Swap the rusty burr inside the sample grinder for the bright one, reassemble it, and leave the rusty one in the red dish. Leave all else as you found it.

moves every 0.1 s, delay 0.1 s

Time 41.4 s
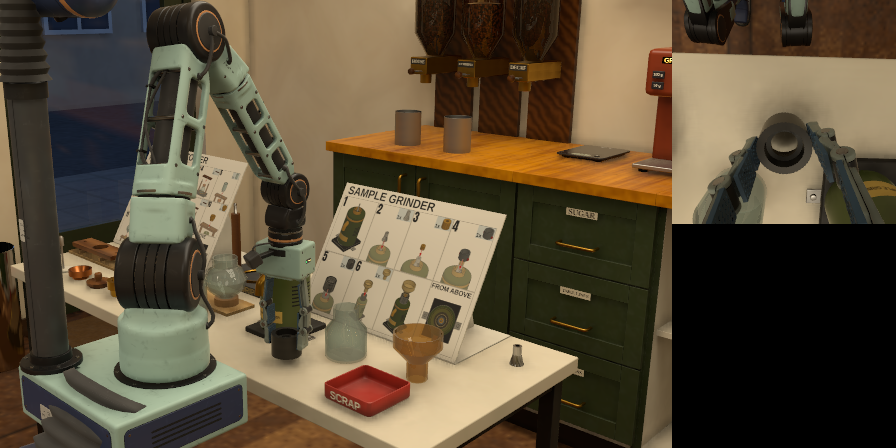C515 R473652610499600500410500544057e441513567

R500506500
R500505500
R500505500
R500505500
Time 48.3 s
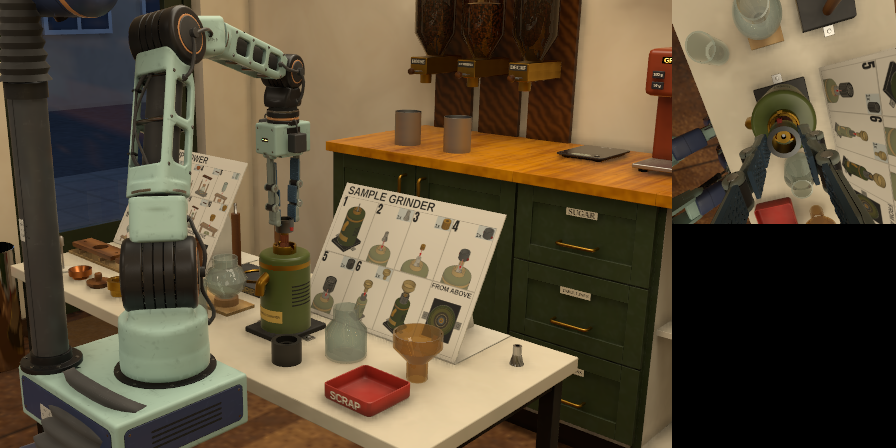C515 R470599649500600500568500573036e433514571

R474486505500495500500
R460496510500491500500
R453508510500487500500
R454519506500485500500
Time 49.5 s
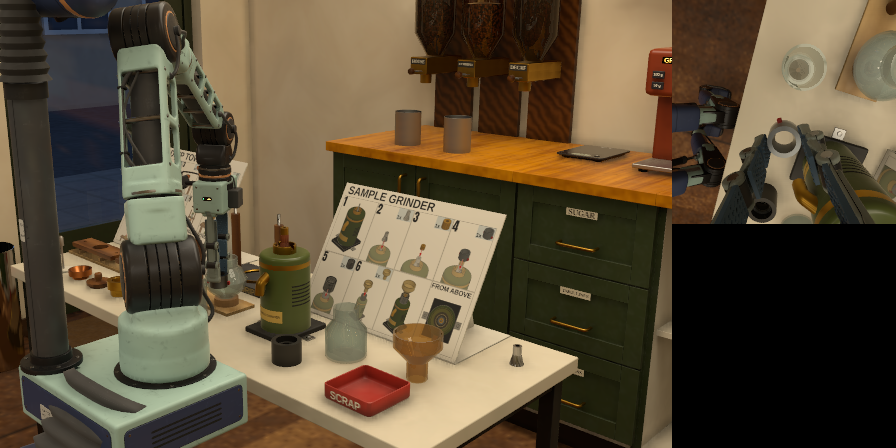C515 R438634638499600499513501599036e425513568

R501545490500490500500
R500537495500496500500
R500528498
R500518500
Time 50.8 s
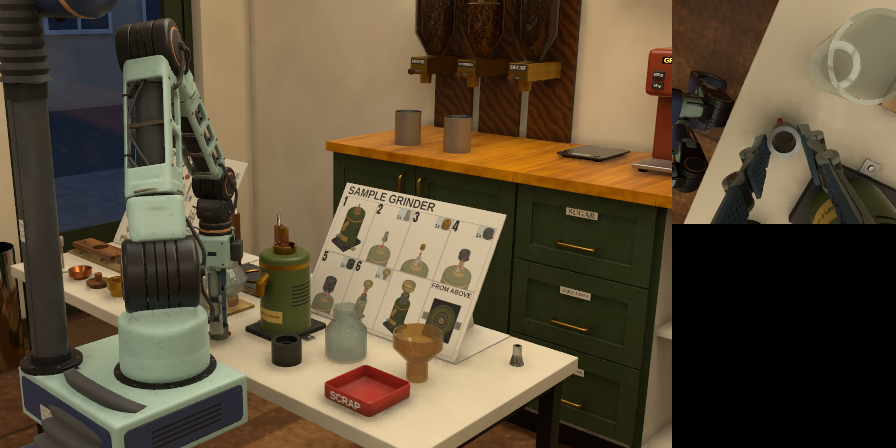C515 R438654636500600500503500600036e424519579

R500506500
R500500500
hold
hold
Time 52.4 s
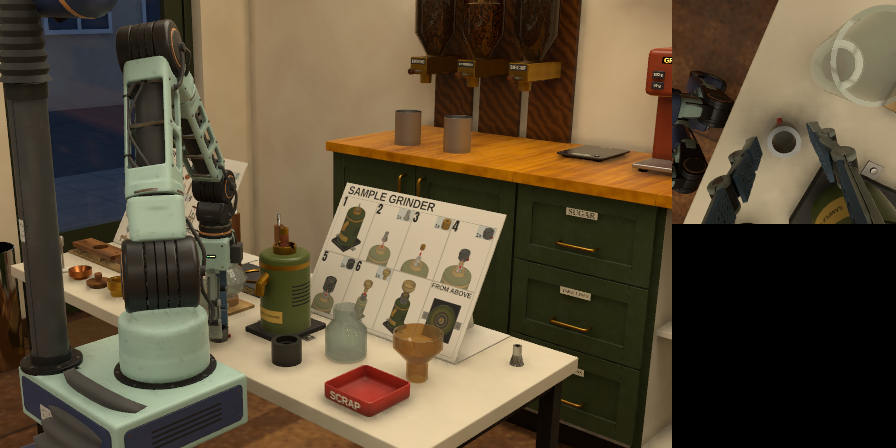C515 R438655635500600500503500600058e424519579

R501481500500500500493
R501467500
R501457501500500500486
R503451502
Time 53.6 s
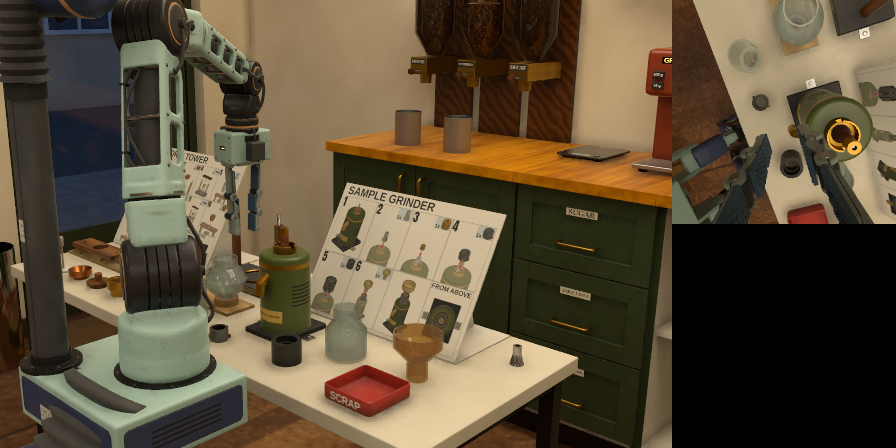C515 R456601642499600500582501557034e430510561

R543493517499545499500
R534507514500535499500e498512527
R521517509500523499500
R510518504501512499500
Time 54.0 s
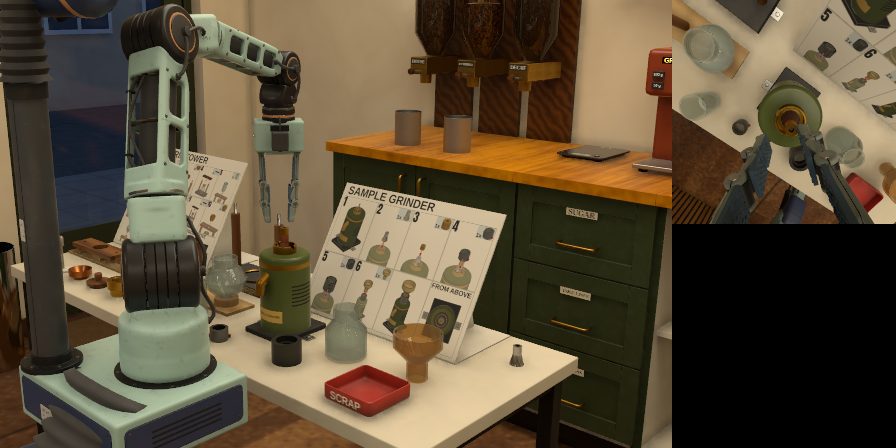C515 R470602648499600499600501508034e430515573

R504516501501505499474
R500509500
R499503500500499500500
hold
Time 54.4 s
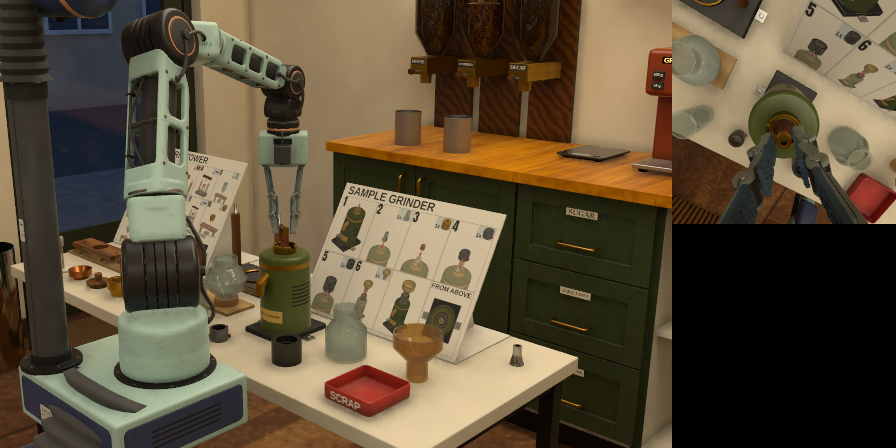C515 R471607648500600500600500503015e429516574

hold
hold
hold
hold
R500500500500488500500
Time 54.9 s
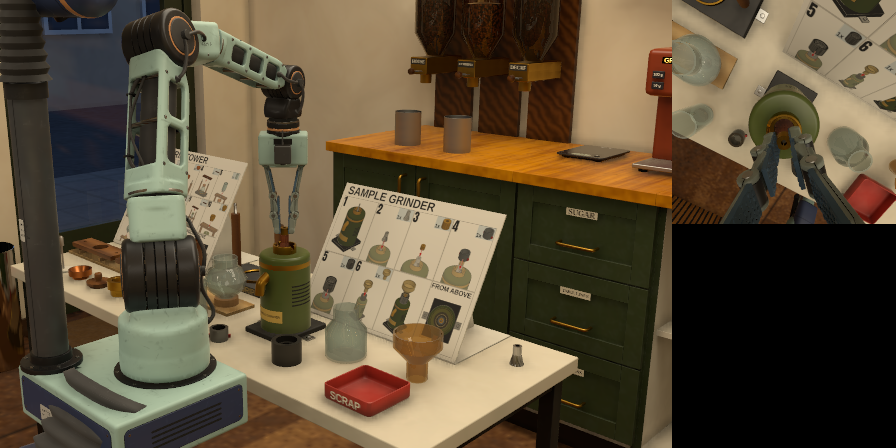C515 R471607648500600500600500504015e429516574

R500500500500473500500
R500500500500460500500
R500500500500450500500
R501500500500446500500
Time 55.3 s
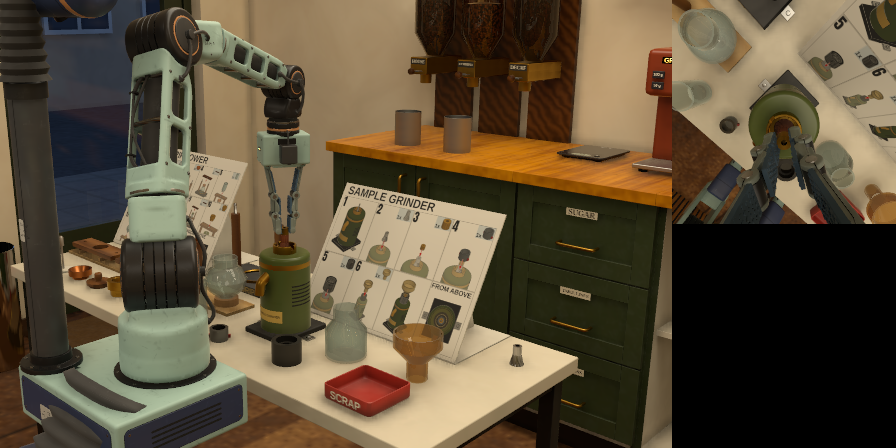C515 R471607648500600500588500548015e433515573

R501500500500445500500
R501500500500445500500
R501500500500446501500
R501500500500446501500
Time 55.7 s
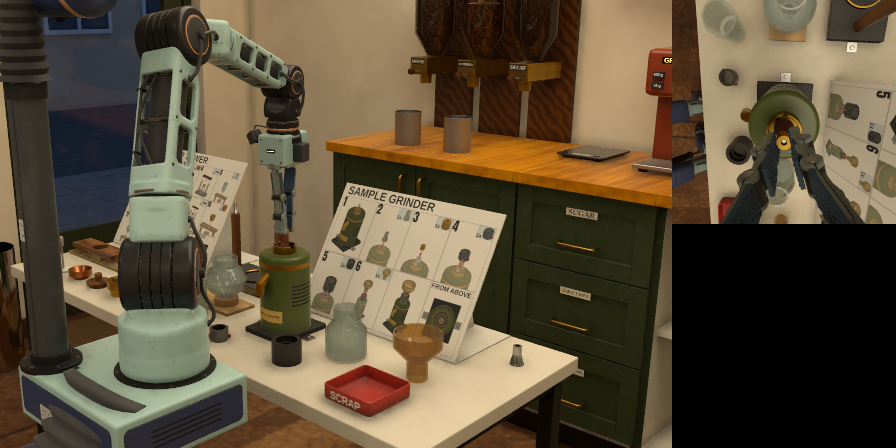C515 R471607648500600500523500597015e437514571

R501500500500445500500
R501500500500445500500
R501500500500445500500
R501500500500445500500e504500498
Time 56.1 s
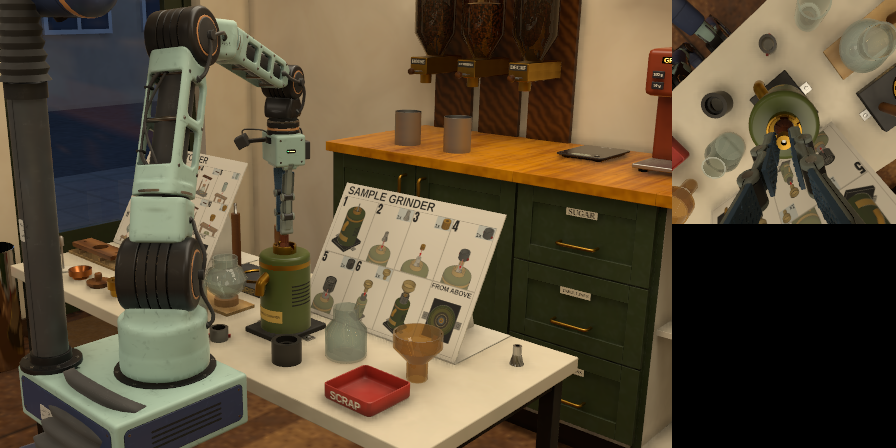C515 R471607648500600500444500583015e440514570

R500500501500445500500
R500500501500445500500
R500500501500445501500
R500500501500445501500
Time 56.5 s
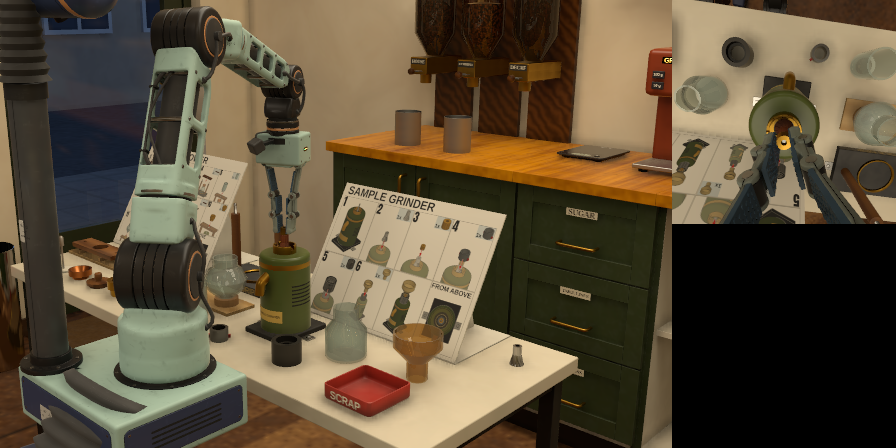C515 R471607648500600499401500513015e443514569

R500500500500445501500
R500500500501445500500
R500500500501445501500
R500500500500445501500
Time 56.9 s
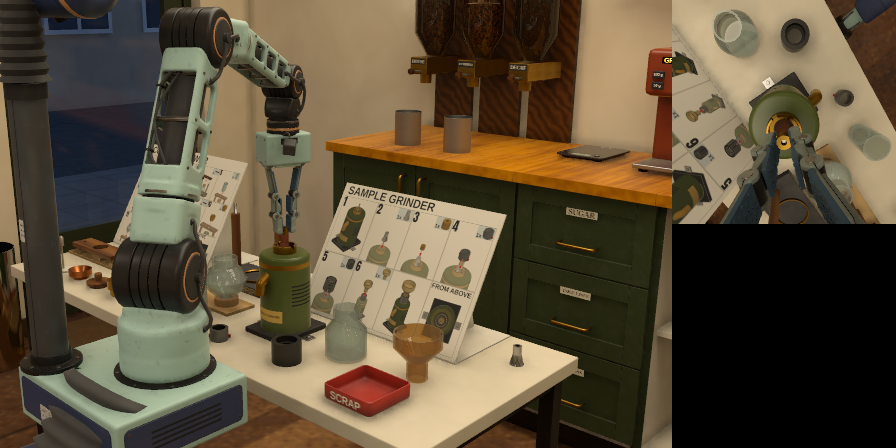C515 R471607648500600500423500436015e446513567

R500500500500445500500
R500499500500446500500
R499499500500445500500
R499499500500445500500e503500499
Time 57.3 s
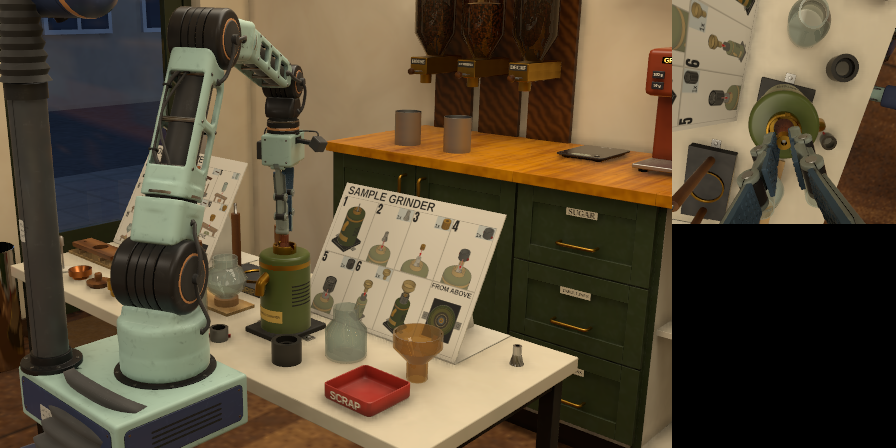C515 R471607648500600500496500400015e449513567

R499499500500445500500
R499499500500445501500
R500499500500447501500
R500499500500456500500
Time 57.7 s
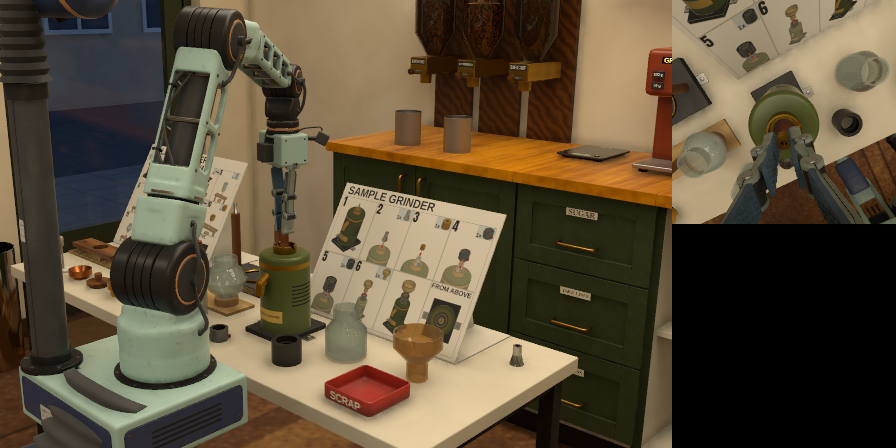C515 R471607648500600499571500430015e451514566

R500500500500467500511
R499500500500482500500
R500500499500494500500
R500500499
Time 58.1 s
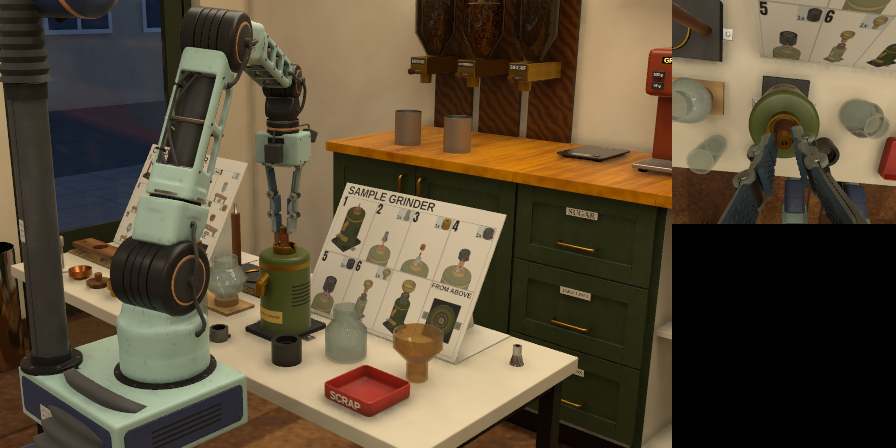C515 R470607648500600499593500464026e452514566

R500500500500502500500
R500500500500513500500
R500500500500526500500
R500500500500540500500
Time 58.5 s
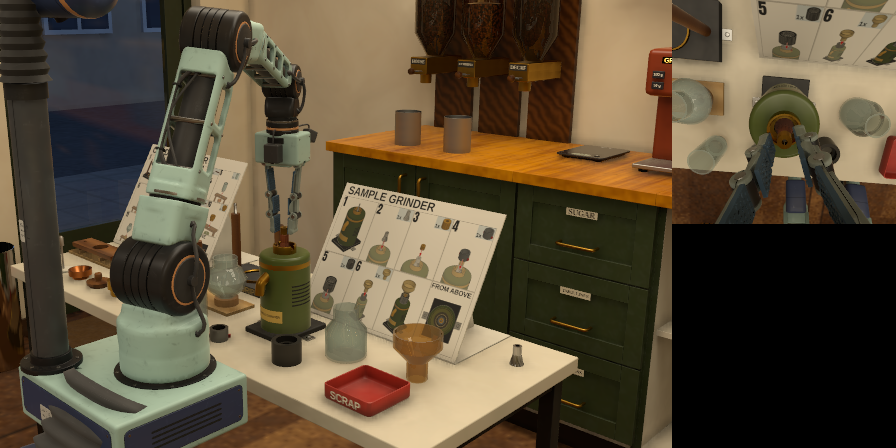C515 R471607648500600500588500452026e452514566

R500500500500550500500
R500500500500554500500
R500500500500554500500
R500500500500555500500
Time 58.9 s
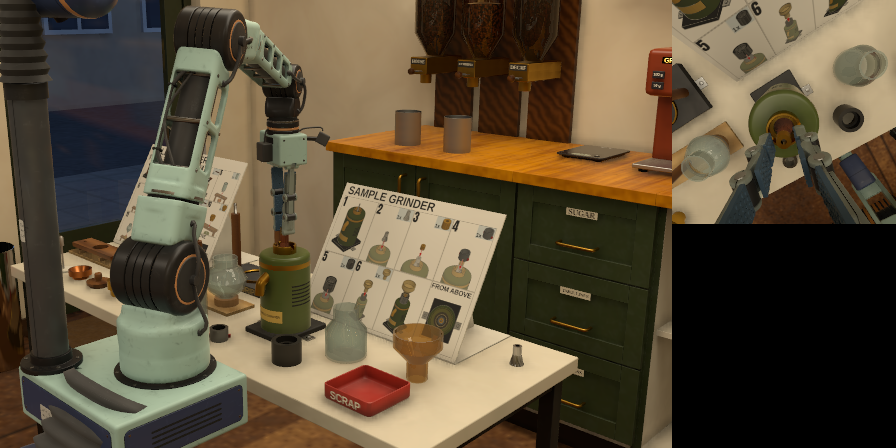C515 R471607648500600500532500405026e449513566

R500500500500555500500e490500503
R500500500500554500500
R500500501499555500500
R500499500499556500500
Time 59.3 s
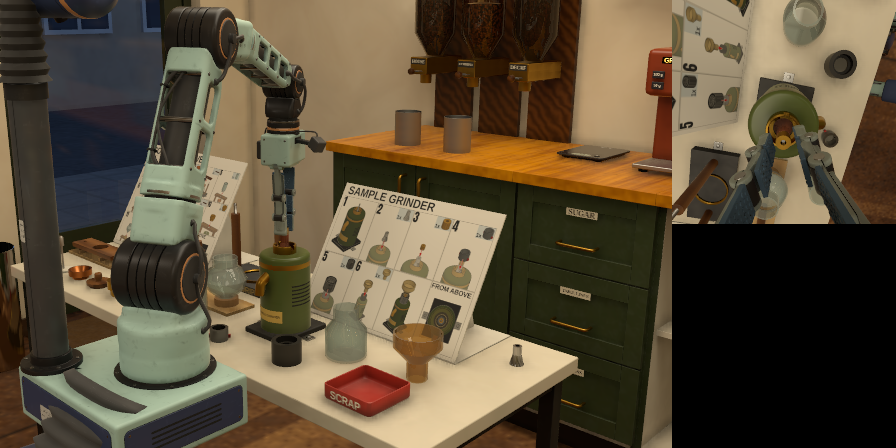C515 R471607648500600500452500413026e446513567

R500500500500555499500
R500500499500554499500
R500500500500554500500
R500500501500554500500
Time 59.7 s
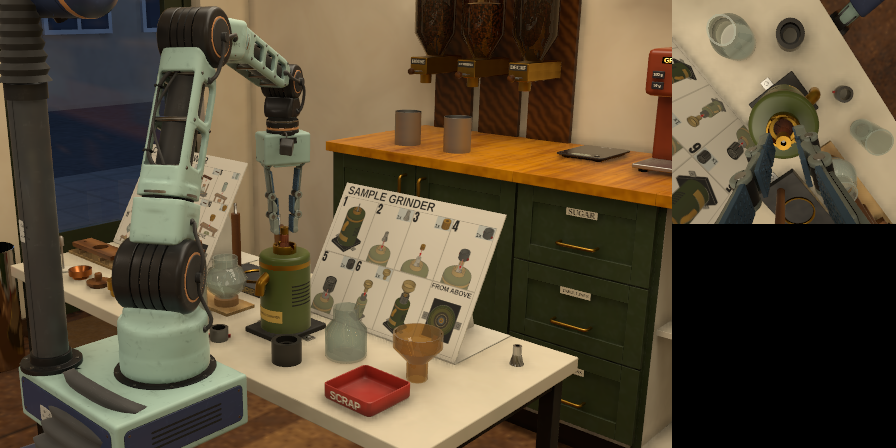C515 R471606648500600500402500478026e443513568

R500500500500554500500
R500500500500555500500
R500500500500555500500
R500500500500554500500
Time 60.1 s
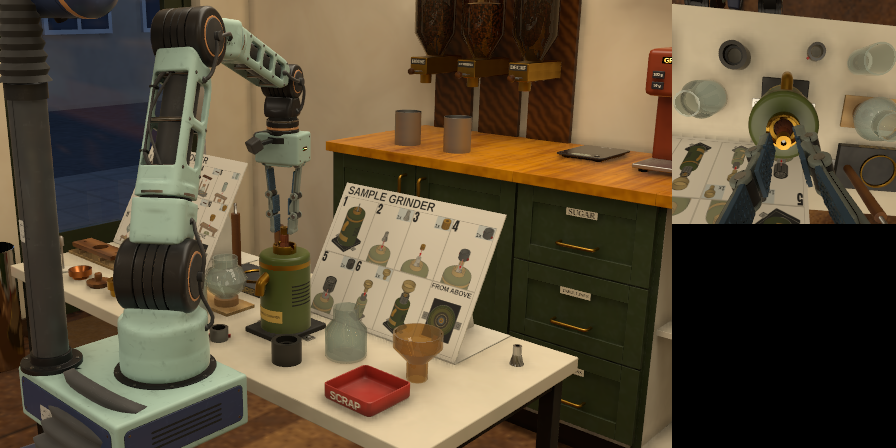C515 R471606648500600500418500557026e440514569

R500500500500554500500e491501505
R500500500500554500500
R500500500500555500500
R501500499500555500500
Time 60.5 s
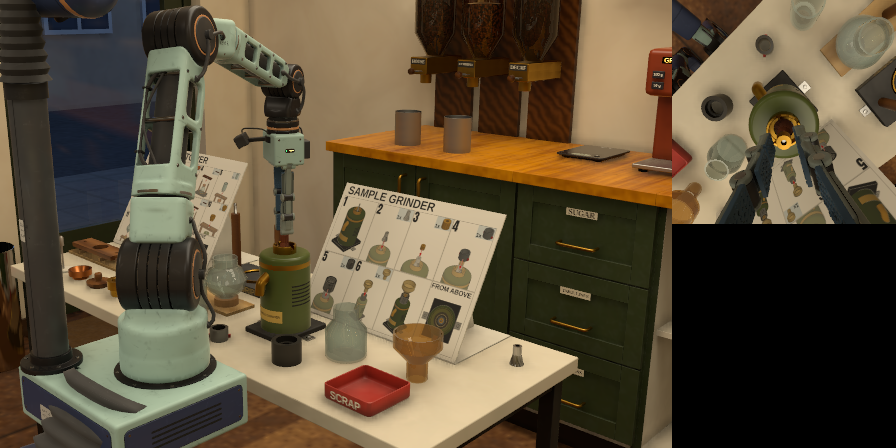C515 R471606648500600500487500599026e437514570

R500500500500554500500
R500500500500555500500
R500500500500555500500
R500500500499555500500
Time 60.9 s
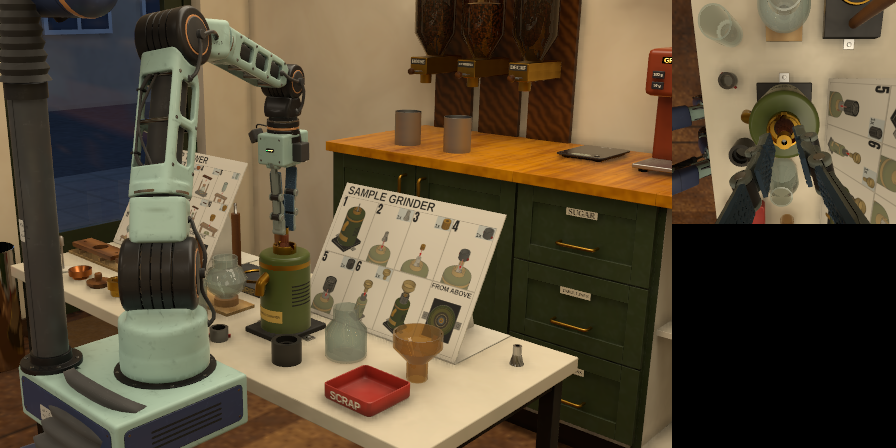C515 R471606648500600500564500576026e434514572

R499500500499554500500e488504506
R500500500500554500500
R500500500500553499500
R501501500500544499500
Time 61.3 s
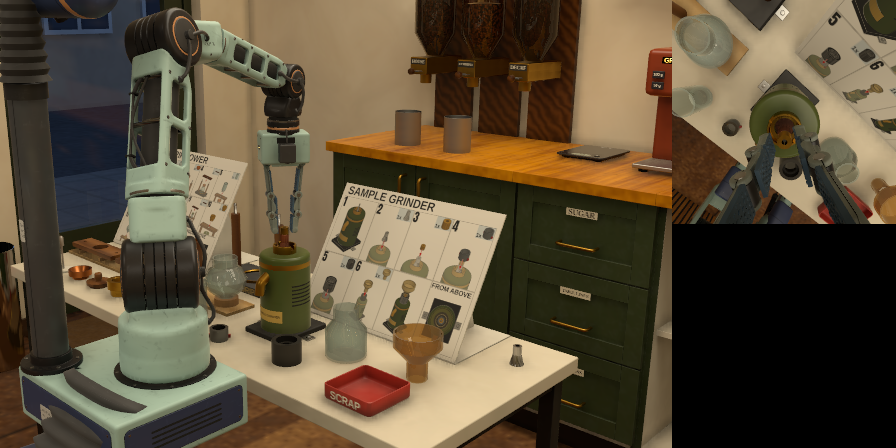C515 R471606648500600500600500504026e429516574

R500500501500532500500
R500500500500518500500
hold
hold
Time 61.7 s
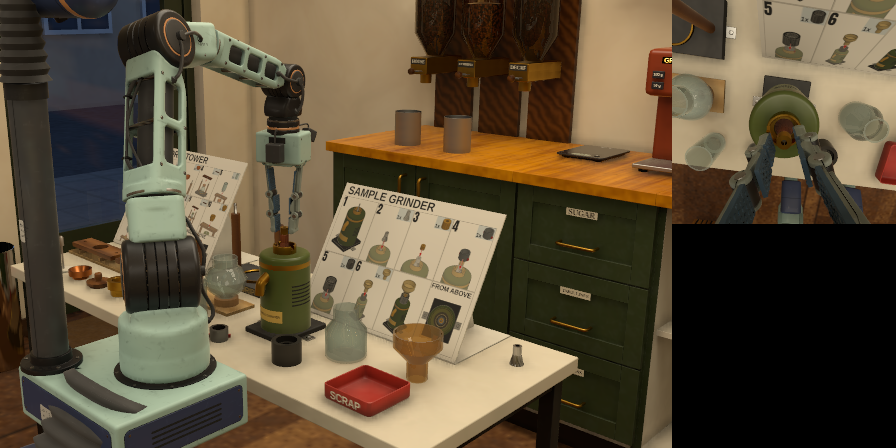C515 R471607648500600500593500464026e427517575

R500500500500500500483
hold
hold
hold
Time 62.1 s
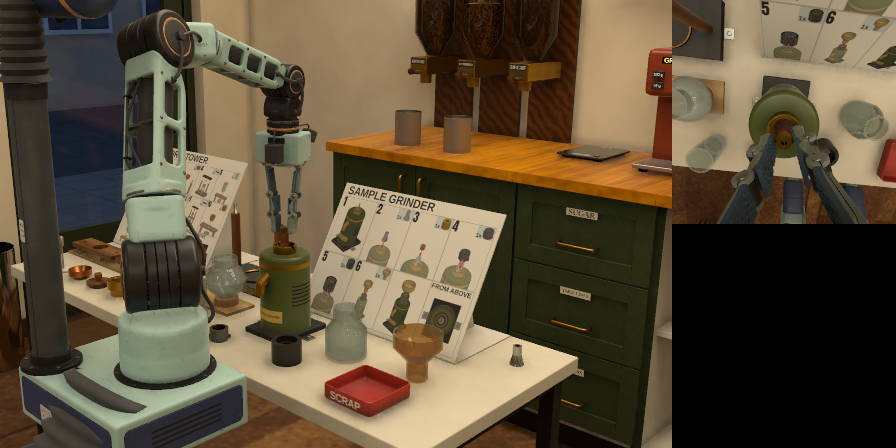C515 R471607648500600500593500464016e427517575

hold
hold
R500500500500500500493
hold
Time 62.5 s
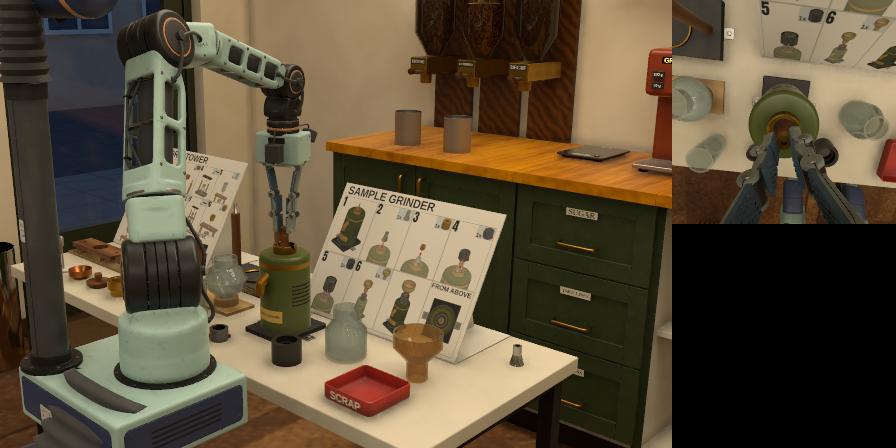C515 R471607648500600500593500464015e427517575

hold
hold
hold
R500500500500487500500
R500500500500473500500
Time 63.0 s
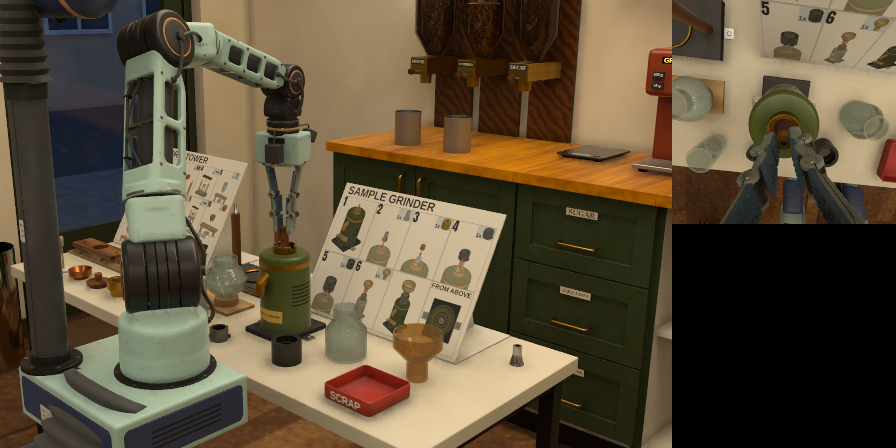C515 R471607648500600500594500466014e428516574

R500500500500460500500
R500500500500450500500
R500500500500446501500
R500500500500446501500
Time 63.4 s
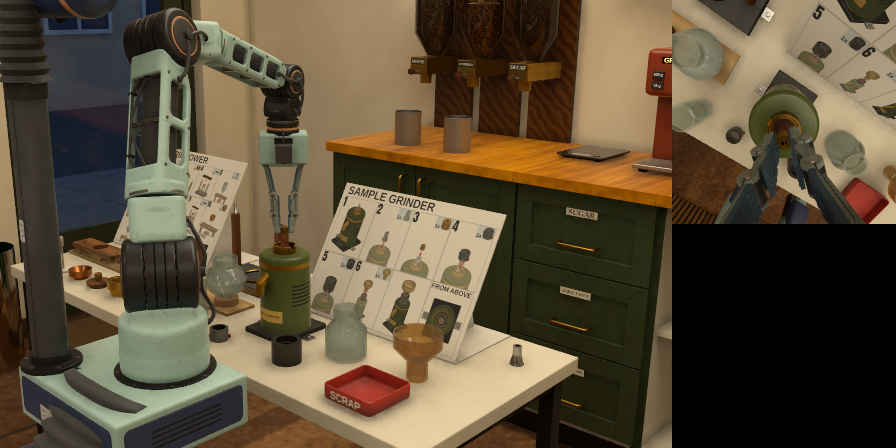C515 R471607648500600500595500530014e432515573

R500500500500446500500
R500500500500445500500
R500500500500445501500
R500500500500445501500
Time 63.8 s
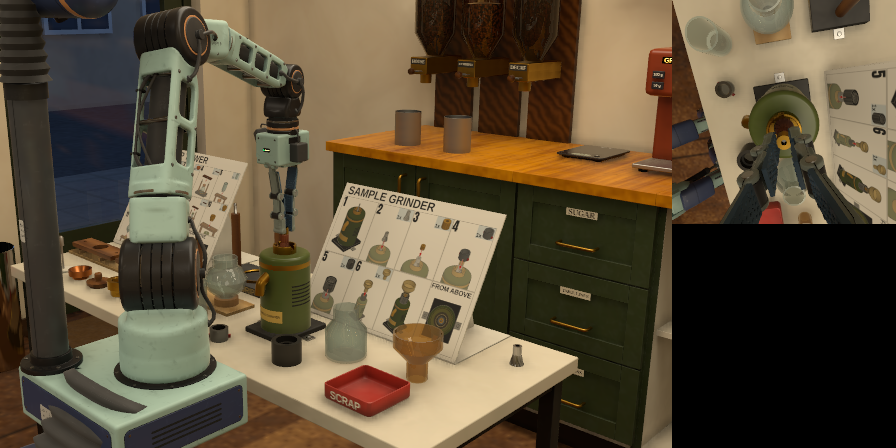C515 R471606648500600500542500591014e436514571

R500500500500445501500
R500500500500445500500e504499498
R500500500500445500500
R500500500500445500500
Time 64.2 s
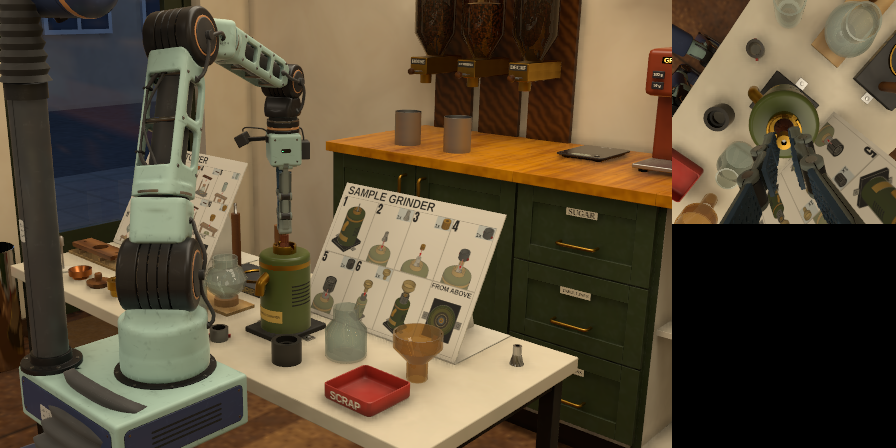C515 R471606648500600500461500592014e439514570

R500500500500445501500
R500500500500446501500
R500500500500446500500
R500500500500445500500
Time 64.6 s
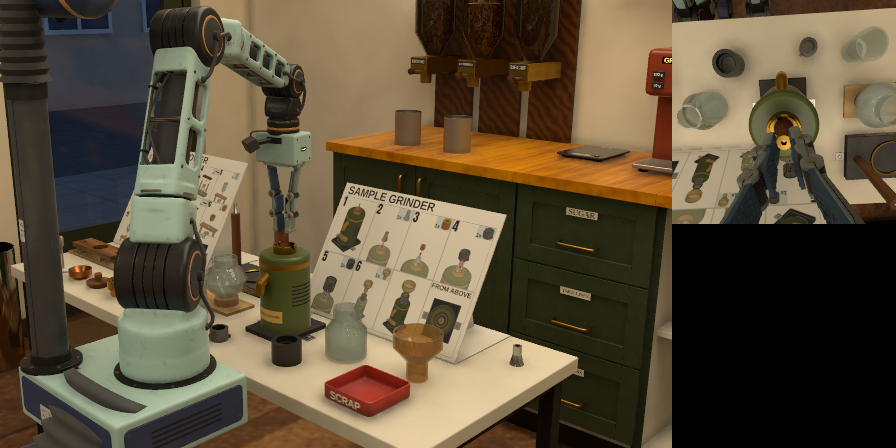C515 R471606648500600500406500533014e442513569

R500500500500445500500
R500500500500445500500
R500500500500445501500
R500499500500445501500
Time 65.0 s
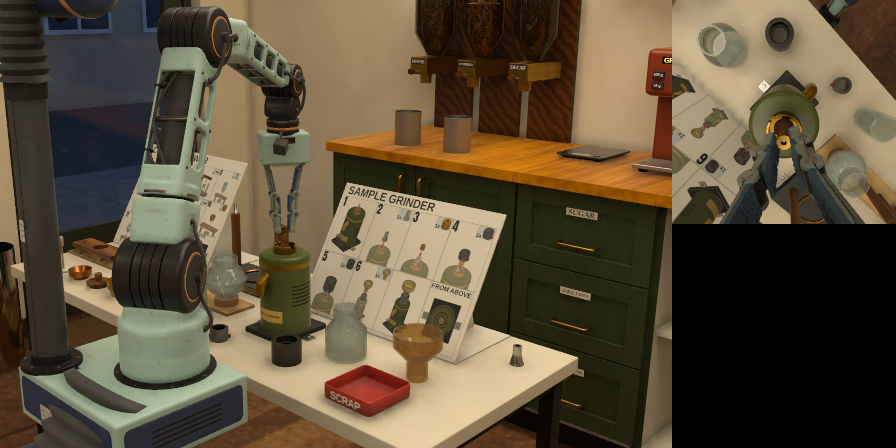C515 R471606648500600500412500453014e445513568

R500499500500445500500
R500499500500445500500
R500499500500446501500e503500499
R500499500500446501500
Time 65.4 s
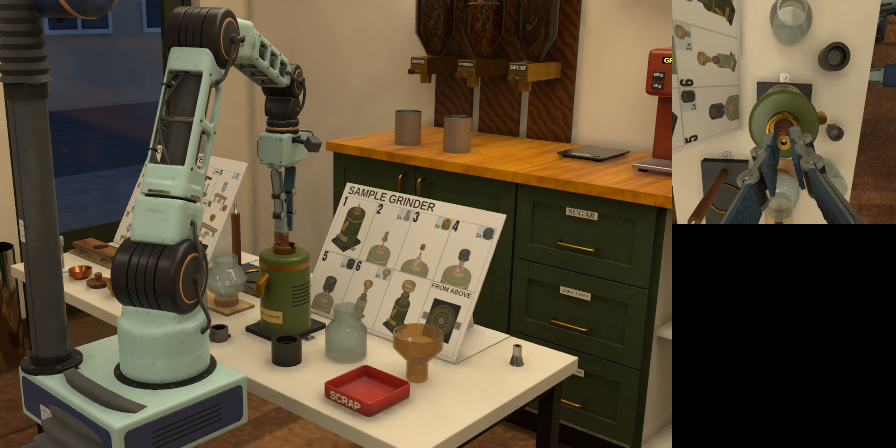C515 R471606648500600500476500403014e448513567

R500499500500445500500
R500499500500445500500
R500499500500445500500
R500499500500447500500
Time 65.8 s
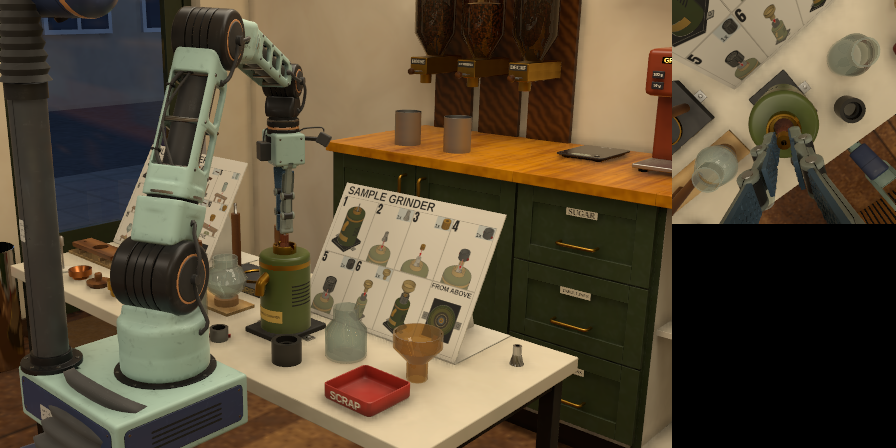C515 R471606648500600499556499417014e450514566

R500499500500456501500
R500499500500467501511
R500499500500482500500
hold
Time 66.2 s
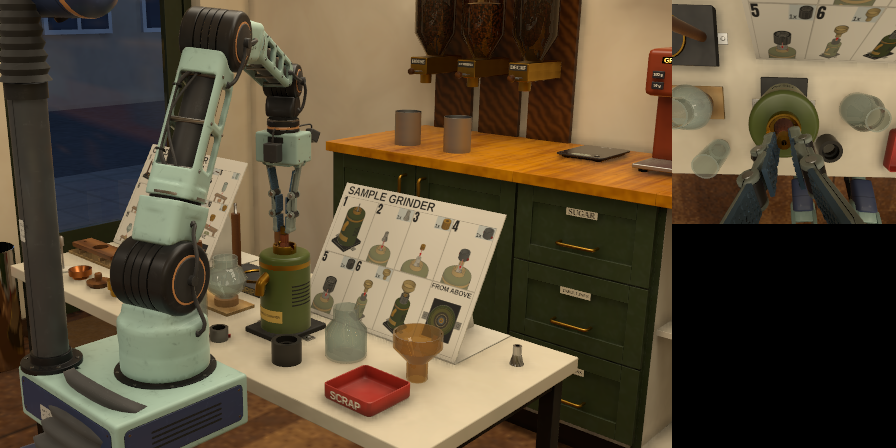C515 R471606648500600499593500463017e452514566

hold
R500501499500503501500
R500501499500513500500
R500500500500526500500
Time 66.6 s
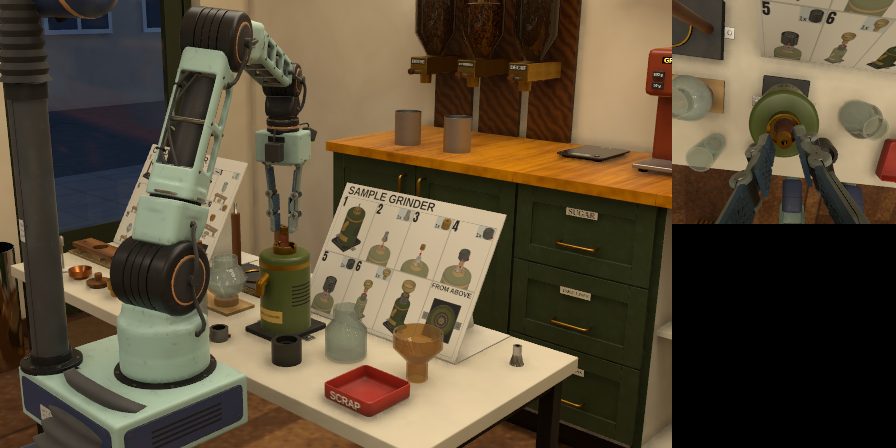C515 R471606648500600499592500461026e452514566

R499500500500540500500
R500500500500549500500
R500500500500553500500
R500500500500555500500
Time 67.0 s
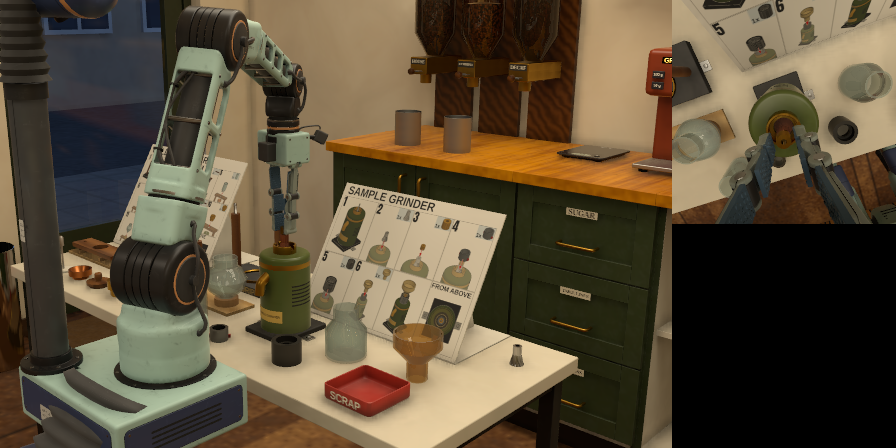C515 R471606648500600500551500414026e450513566

R499500500500555500500
R500500500499555499500
R500500500499554499500e490500504
R500500501500554500500
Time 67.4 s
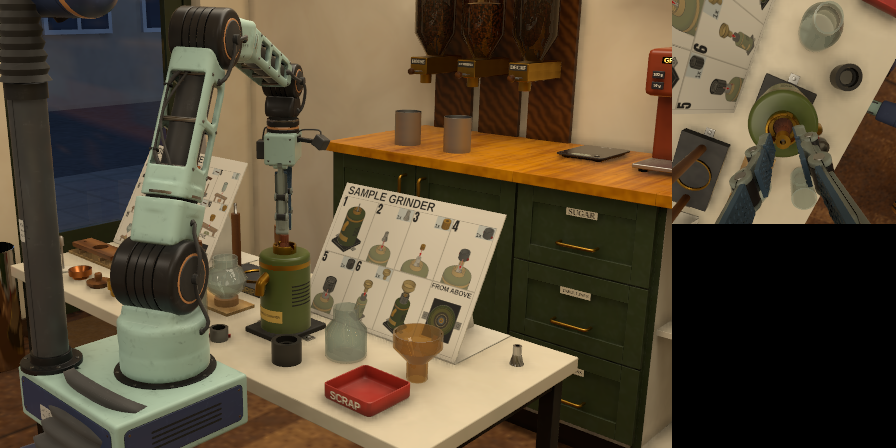C515 R471606648500600499470499405026e447513567

R500500500500554500500
R501500500500554500500
R500500500500555500500
R499500500500555500500
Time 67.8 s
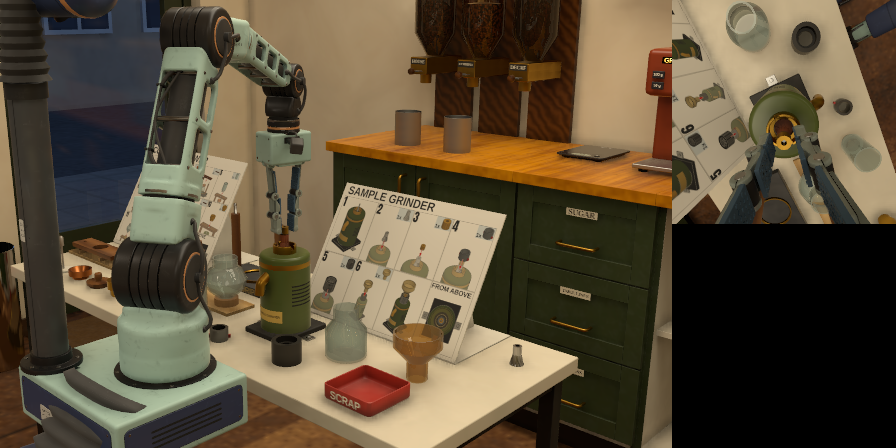C515 R471606648500600500409500458026e444513568

R500500500500554500500
R500500500499555500500
R500500500499555500500
R500500500500555499500
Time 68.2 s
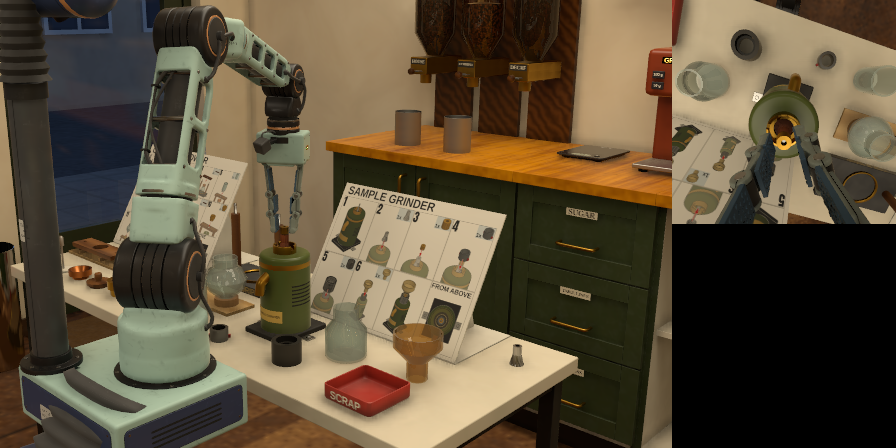C515 R471606648499600500408500539026e441513569

R500500500500554499500
R500500500500555500500e490501504
R500500500500554500500
R499500500500555500500
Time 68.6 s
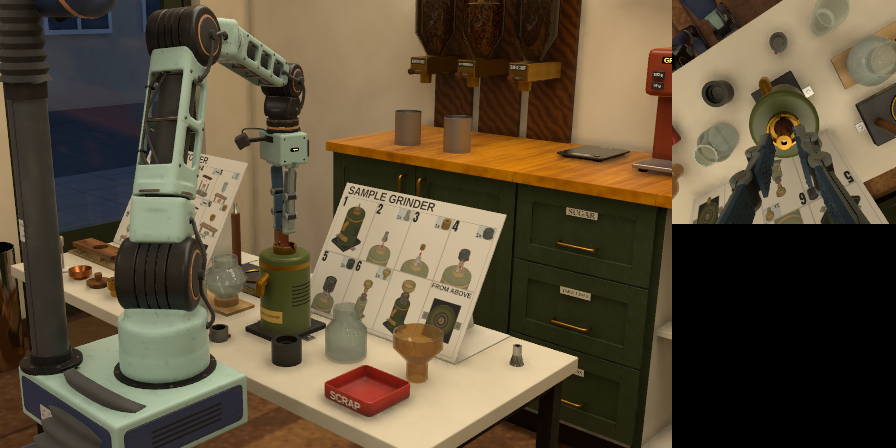C515 R471606648500600500466500594026e438514570

R500500500500555500500
R500500500500555500500
R500500500500555500500
R500500500500554500500
